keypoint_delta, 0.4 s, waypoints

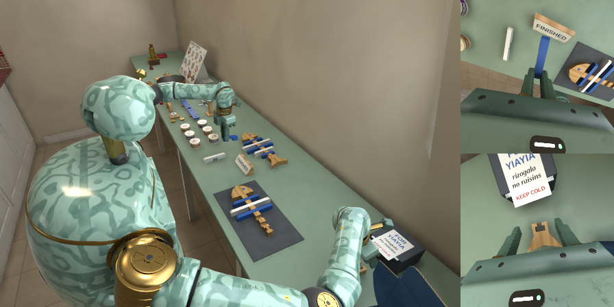R 389 743 507, 44 88 16, 31 1 -95, 68. L -43 635 1040, -1 100 1, 54 1 -84, 13. Base. Camera 829, -2 57 82, 100 3 0

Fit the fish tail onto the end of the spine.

R499565498501499501501499501 L500500500493500511507500489 B500500500
